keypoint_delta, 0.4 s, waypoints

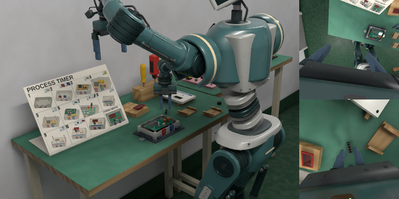R 46 782 1781, 0 100 0, 100 0 -8, 28. L -153 379 1363, 0 100 0, 71 0 71, 110. Base. Camera 818, -2 38 92, 100 4 0

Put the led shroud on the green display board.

R501521501500500501500500501 B500500500
